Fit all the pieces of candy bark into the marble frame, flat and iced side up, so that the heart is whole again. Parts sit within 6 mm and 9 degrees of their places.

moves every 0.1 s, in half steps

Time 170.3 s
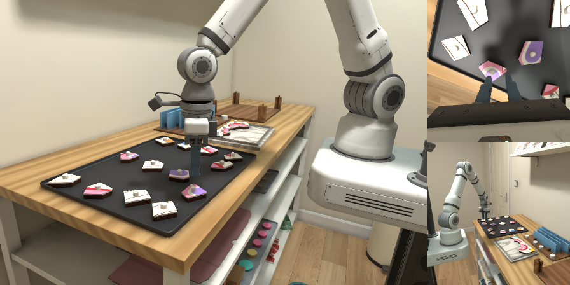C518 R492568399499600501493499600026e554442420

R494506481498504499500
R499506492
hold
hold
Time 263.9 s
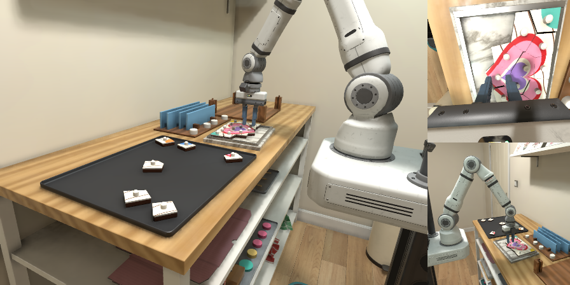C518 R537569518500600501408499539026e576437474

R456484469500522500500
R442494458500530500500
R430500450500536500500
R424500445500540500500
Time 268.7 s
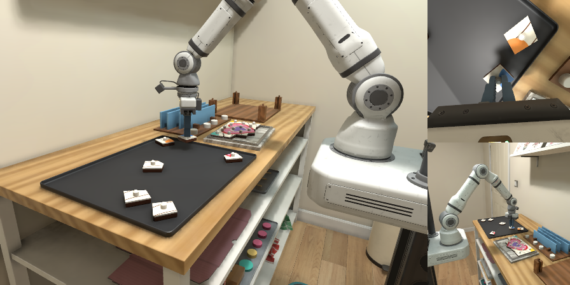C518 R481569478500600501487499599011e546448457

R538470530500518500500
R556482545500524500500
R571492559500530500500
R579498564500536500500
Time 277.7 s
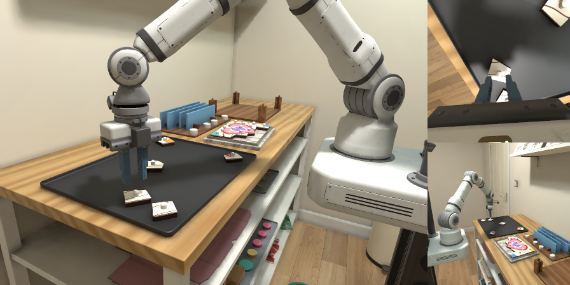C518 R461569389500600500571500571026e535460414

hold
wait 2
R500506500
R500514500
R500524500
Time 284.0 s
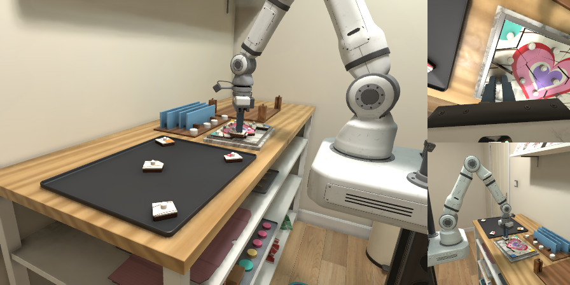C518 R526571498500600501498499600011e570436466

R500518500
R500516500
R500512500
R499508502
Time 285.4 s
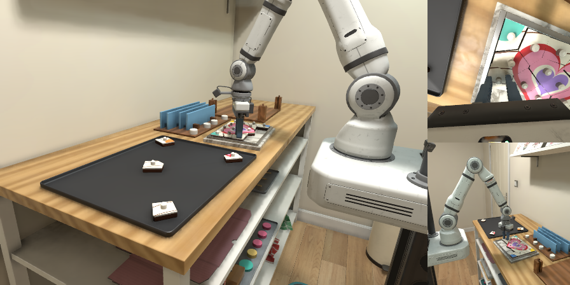C518 R526575498500600501498499600026e567438468

hold
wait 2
R500492500
R501484498
R500474497
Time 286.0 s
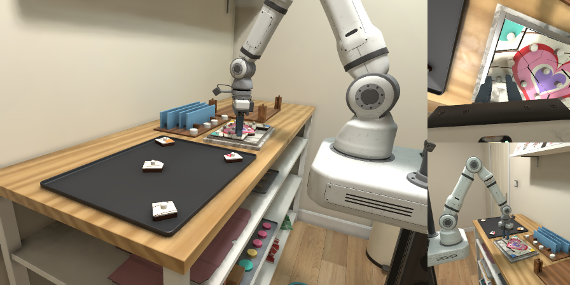C518 R526573498500600501498499600026e568437467

R497470493
R493470483500498500500
R487474466498494499500
R478484442498492499500
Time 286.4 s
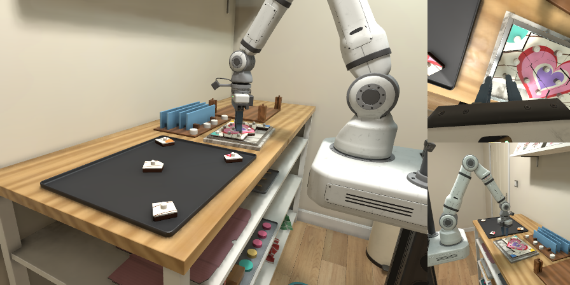C518 R524567494500600500495500600026e571435463

R467492422500490500500
R460498405500488500500
R457498398499486502500
R457500395499486502500
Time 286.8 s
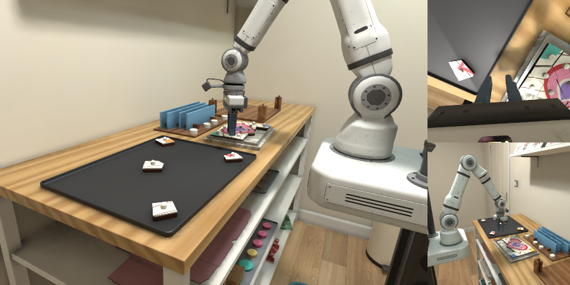C518 R516567474500600501487499599026e569434455

R457500395499486502500
R457502392498486499500
R457502392498486499500
R455500394497486500500
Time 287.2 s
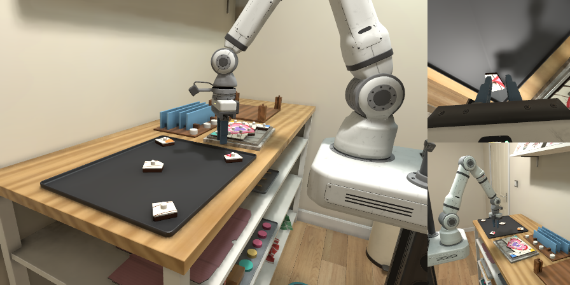C518 R509567456500600501478499598026e565434445

R457498395499486502500
R458500394499488502500
R457502392499488502500
R454500393497486500500
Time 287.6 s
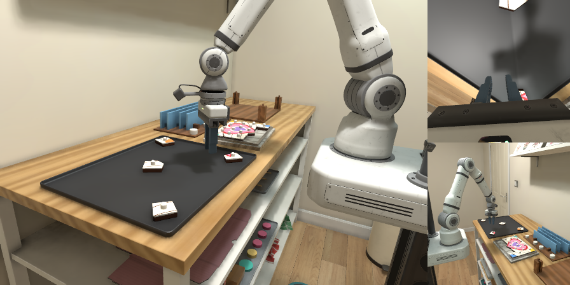C518 R499567431499600501468499595026e560436436

R455500394498486499500
R455500394498486499500
R457500392499486502500
R455500394499486502500
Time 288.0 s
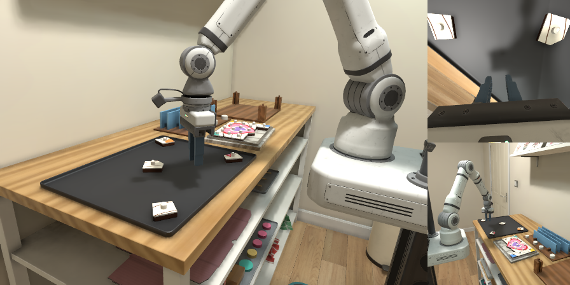C518 R491567410500600501459499591026e554441426

R457500395497486500500
R455502394497486500500
R457502395499486502500
R462504406500488500500
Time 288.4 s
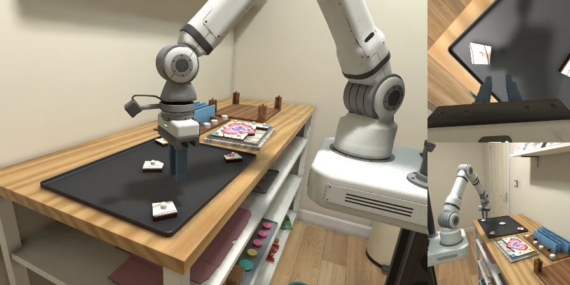C518 R482567388499600500450499587026e549447416

R467506419500490500500
R475508443497494500500
R485508462497496500500
R493506483
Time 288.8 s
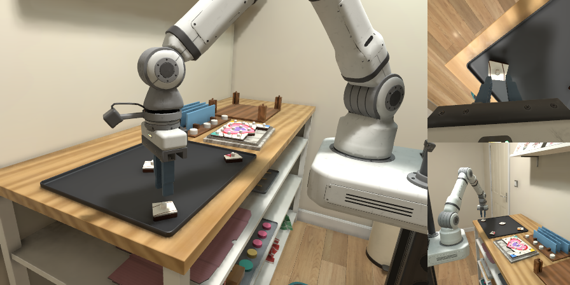C518 R478569378500600500447500585026e545452409

R496504492
hold
hold
hold
R502506501
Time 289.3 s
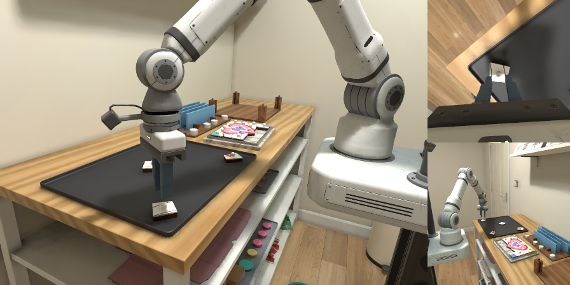C518 R477569377500600499447500585026e544453409

R502514501
R500522500
R500526500
R500528500
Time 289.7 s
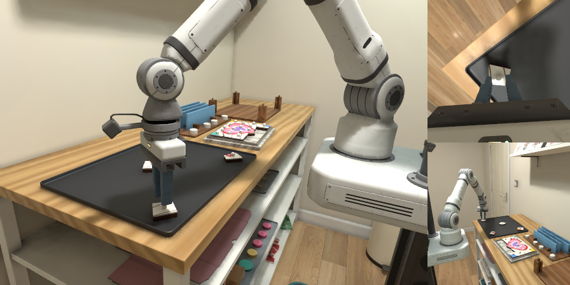C518 R478573377500600499447500585026e543455408

R502524501
R500518500
R500510500
R500504500
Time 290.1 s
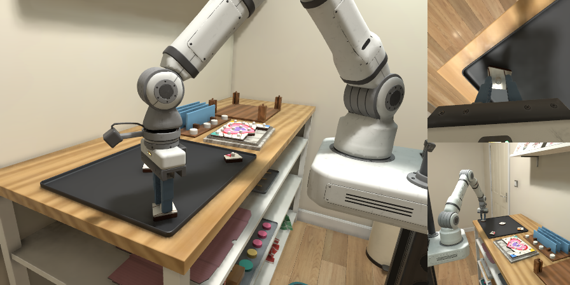C518 R478577377500600499447500585026e541457407

hold
hold
R500500500500498500474
hold
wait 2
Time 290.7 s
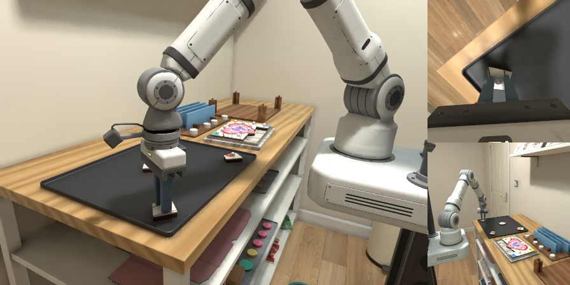C518 R478577377500600499446500584014e541457407

hold
hold
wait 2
R500490500
R500482500
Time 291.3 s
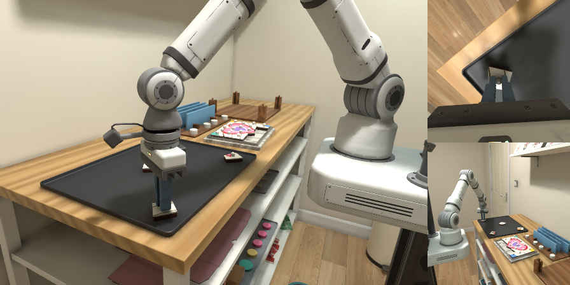C518 R478577377500600499446500584011e541456407

R500468500
R502462501500502500500
R505458511500506500500
R511460523500510500500
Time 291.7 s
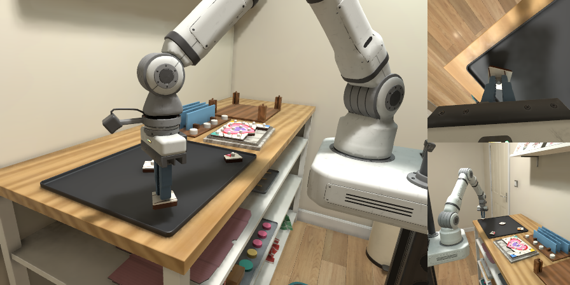C518 R478570378500600499448500585011e544453409

R521470542500516500500
R531482559500524500500
R540494578501532498500
R545498589501538498500
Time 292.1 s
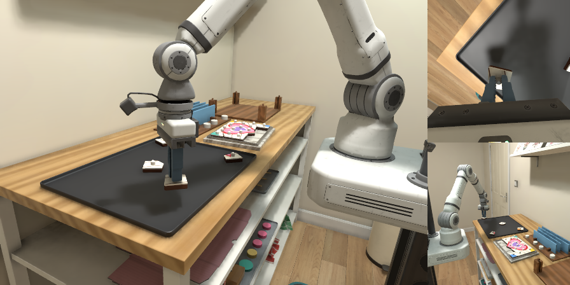C518 R483566389500600499462501592011e550446415

R547500593500540500500
R547498593500540500500
R548498594501540498500
R547498595503538500500
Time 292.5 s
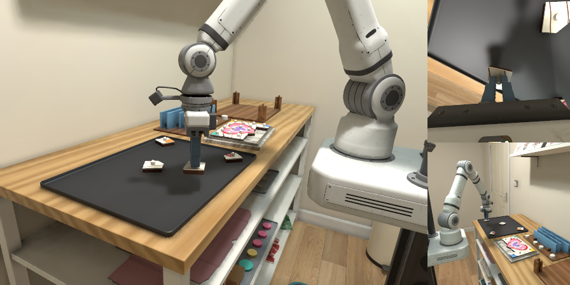C518 R493566408500600499489501599011e556440425

R546500594503538500500
R547500593500540500500
R547500593500540500500
R548498594500540500500
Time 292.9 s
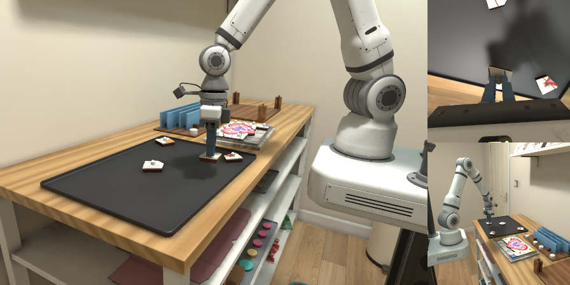C518 R501566425499600499513501599011e562436434

R548498594501538498500
R547500593501540498500
R547500593503540500500
R547500593503540500500
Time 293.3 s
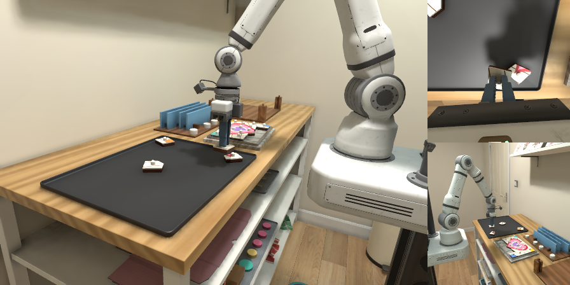C518 R511566446499600499543501590011e568433442

R546498594500538500500
R546500594500538500500
R546500594501540498500
R547498593503540500500
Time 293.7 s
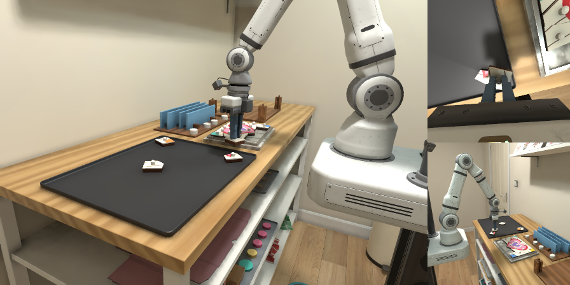C518 R521566465499600499566501575011e573431449

R547498593503540500500
R546500594500538500500
R546500594500538500500
R546500594501540498500
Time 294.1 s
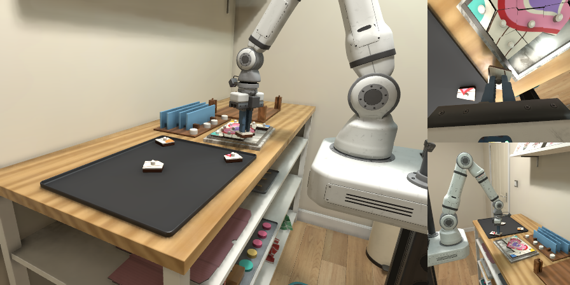C518 R530566484499600499584502555011e577431457

R546500594501540498500
R546500594501540498500
R546500597503540500500
R547500595503540500500
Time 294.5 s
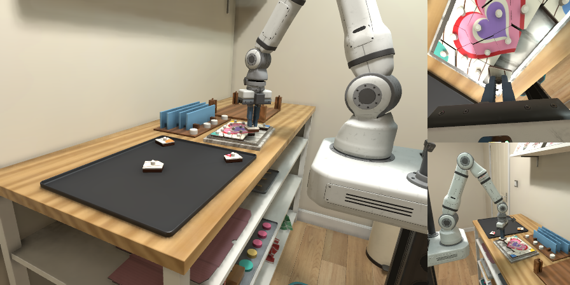C518 R539566503499600500596501529011e580432465

R546500594500538500500
R544500593500538500500
R539502587501536498500
R535504574501530498500
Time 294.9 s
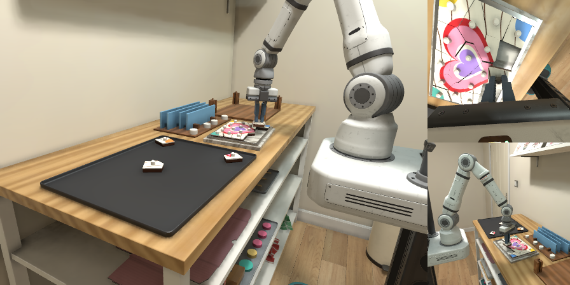C518 R549566521499600500600501503011e583434474

R526506553501522498500
R515506533502514501500
R506504516
R503504507500502500500
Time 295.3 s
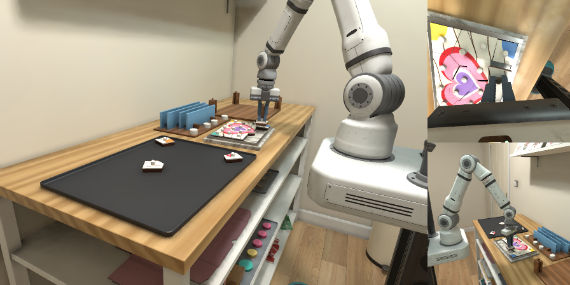C518 R552567529498600501600502491011e583436478

hold
hold
hold
R500502500
R500506500
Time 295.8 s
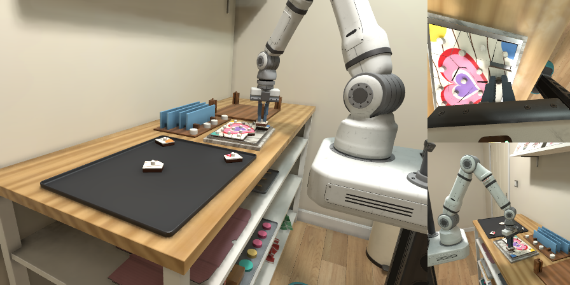C518 R552568530499600500600501491011e583437479

R502512501
R503516500
R501518498
R500518500
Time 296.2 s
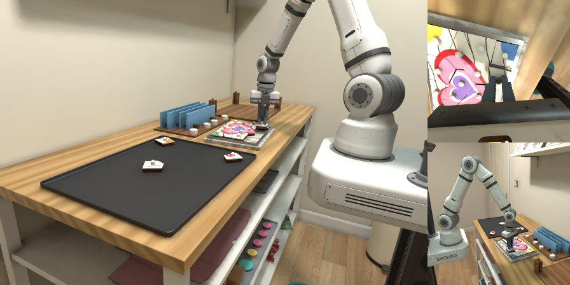C518 R553571530499600500600501491011e582438481

R500518500
R500516500
R500512500
R502508501
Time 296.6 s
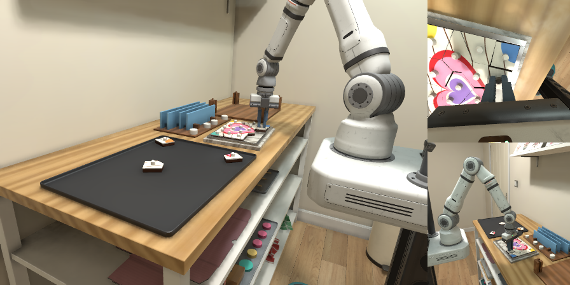C518 R553574530499600500600501491011e581439483

R502506501
R502504501
R500502500
hold
hold
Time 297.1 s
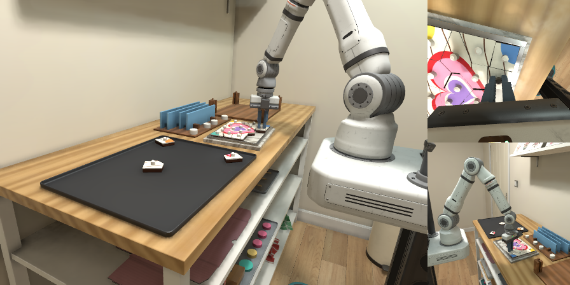C518 R553575530499600500600501491011e580440484

R500500500500500500515
R500498500
R500496500
hold
hold
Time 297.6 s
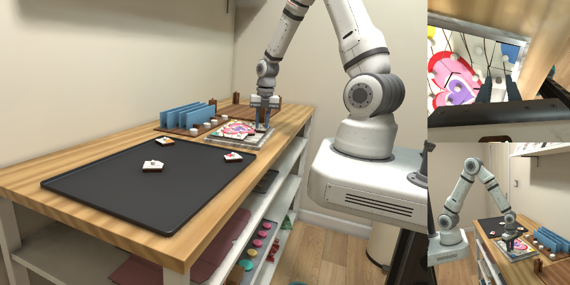C518 R553574530499600500600501491026e581439483

hold
hold
R500500500
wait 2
R500494500
R500486500
R498474499
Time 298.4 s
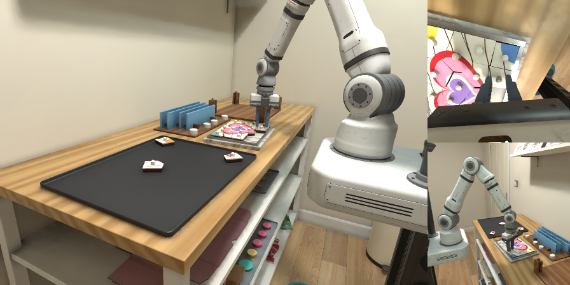C518 R553573530499600500600501491026e581439483

R497468493
R493468483500498500500
R486474465500494500500
R474484444500490500500
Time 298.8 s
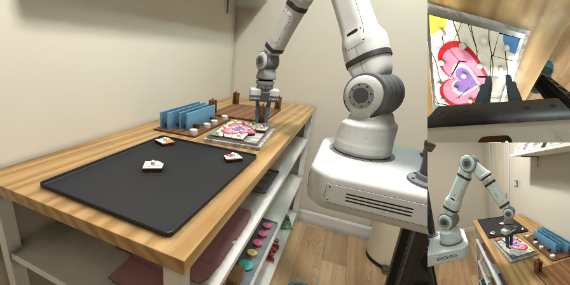C518 R551567527499600501600501493026e583436477

R464492423500486500500
R458498408500484500500
R454500400500482500500
R451500396500482500500
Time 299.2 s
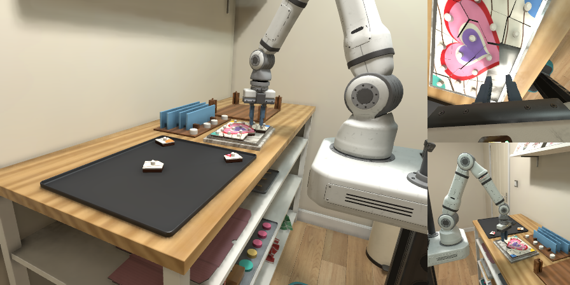C518 R543566509499600501600501504026e581433468

R451500396500482500500
R451500396497482500500
R451500396497482500500
R453500395497482500500
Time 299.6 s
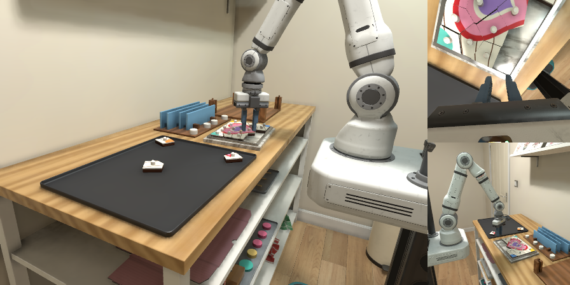C518 R534566488499600501599500516026e578431458

R453500395500482500500
R451500396500482500500
R452502399499482502500
R456506407497484500500
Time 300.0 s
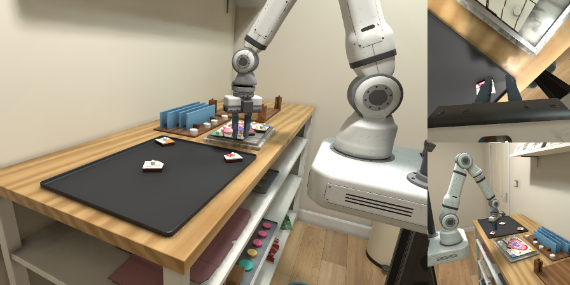C518 R523567465499600501595500530026e574431450

R462508419497488500500
R470510442497490500500
R480510463
R490508483
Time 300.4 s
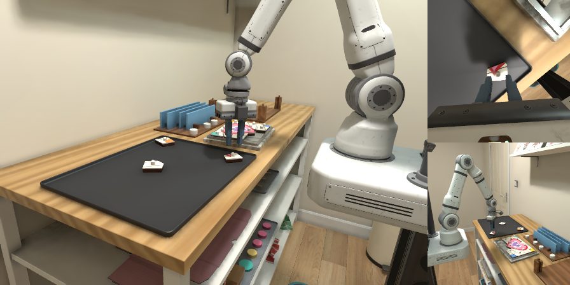C518 R518569454499600500594500535026e570432445

R497506493500500500500
hold
hold
hold
R500506500
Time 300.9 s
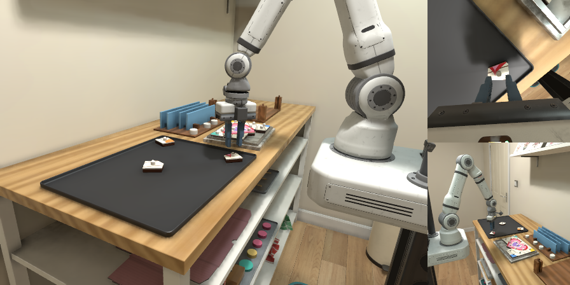C518 R518569454499600501594500535026e569433445

R500512500
R500522500
R500528500
R500528500
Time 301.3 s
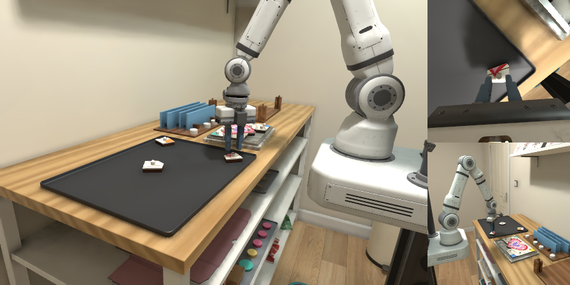C518 R518572454499600500594500535026e565434445

R500524500
R500518500
R500512500
hold
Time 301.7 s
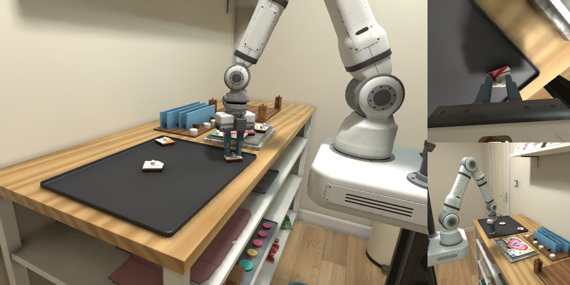C518 R518577454500600500594500535026e561436446

hold
hold
R500500500500500500474
hold
hold
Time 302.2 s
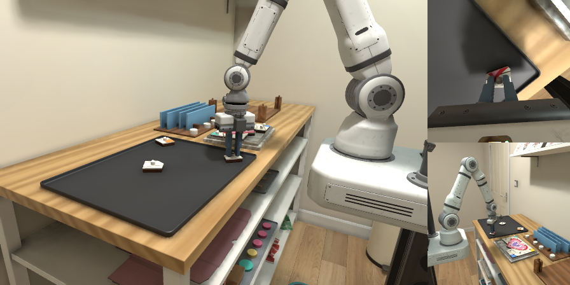C518 R518577454499600500594500535013e561436446

hold
hold
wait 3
R502490501
R502482501
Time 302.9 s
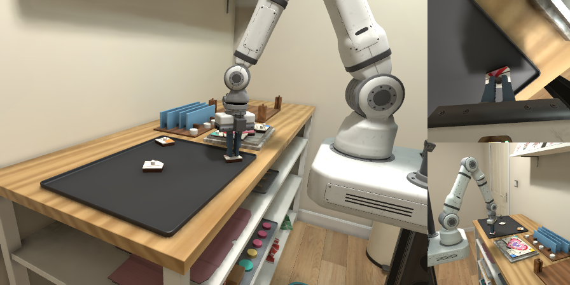C518 R518577454500600500594500535011e562436446

R500468500
R502460501500498500500
R505458511500494500500
R512462524500490500500
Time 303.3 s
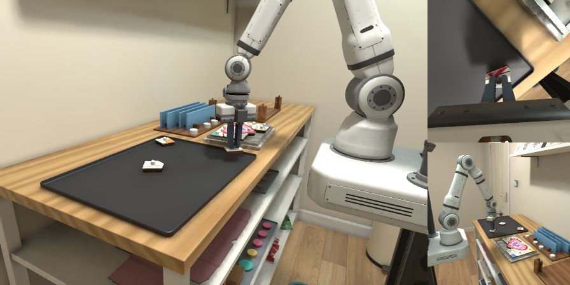C518 R518570454499600501593500537011e568433445

R523472546500482500500
R534484569500474500500
R543492588500466500500
R548498598501462498500
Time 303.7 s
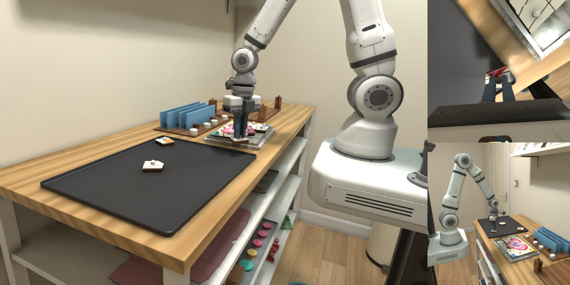C518 R523566465499600500587501549011e575431450

R551500603501460498500
R553500605501458498500
R552500606501458498500
R552500606503458500500
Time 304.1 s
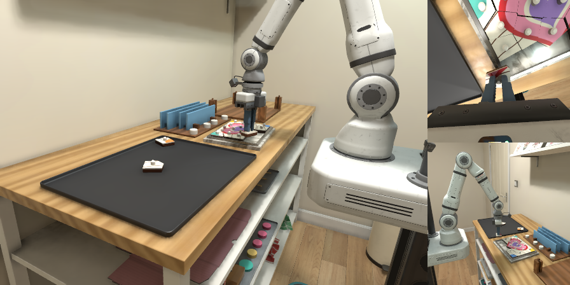C518 R534566488500600499567501574011e579431458

R551500608503458500500
R552502606503458500500
R548504598501462498500
R543504585501466498500
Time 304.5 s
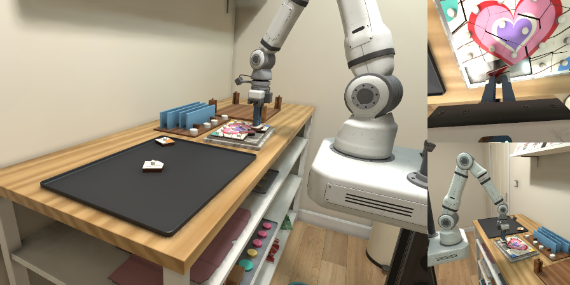C518 R545566509499600500544500590011e582432467

R531506564501476498500
R520506541503484500500
R509506521502492501500
R503504510500496500500
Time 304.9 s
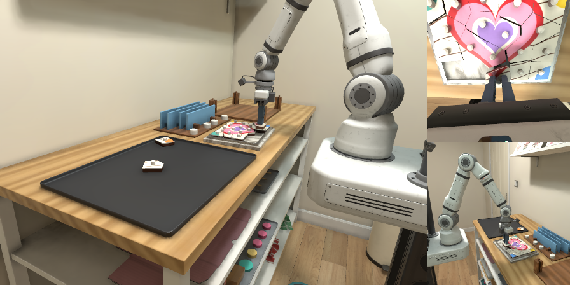C518 R549567518500600500532500595011e582434473

hold
hold
hold
hold
R500502500
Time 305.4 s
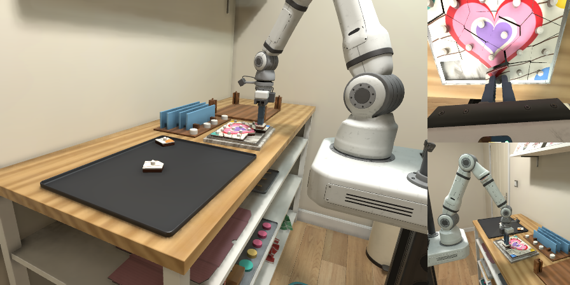C518 R549568519500600500531500595011e582434473

R500506500
R500512500
R500516500
R500518500
